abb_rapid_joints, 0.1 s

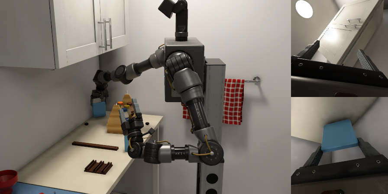R joints 59 15 56 33 53 -34 -44, 619 -663 114, 22 -38 -90, 87 50 0, 100. L joints -25 22 9 120 -31 64 111, 304 238 378, 26 -59 77, 56 -55 -62, 110. Torso joints 936. Base. Camera 152 1622 824, 5 -96 -28, -100 -5 -1
T_ROB_R: MoveAbsJ [59.1,15.2,55.6,32.6,52.7,-34.5,-44.3], vmax, fine, tool0;
T_ROB_R: g_MoveTo 99.6;
T_ROB_L: MoveAbsJ [-25.1,21.8,8.8,120.3,-31.2,63.6,111.0], vmax, fine, tool0;
T_ROB_L: g_MoveTo 110.0;
Set_torso [935.6];
Set_base [0.0,0.0,0.0];

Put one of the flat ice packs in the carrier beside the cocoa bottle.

T_ROB_R: MoveAbsJ [59.3,11.6,54.0,42.4,62.1,-36.0,-47.1], vmax, fine, tool0;
T_ROB_R: g_MoveTo 89.7;
T_ROB_L: MoveAbsJ [-25.2,21.8,8.9,120.2,-31.2,63.8,111.1], vmax, fine, tool0;
Set_base [0.1,0.0,0.0];
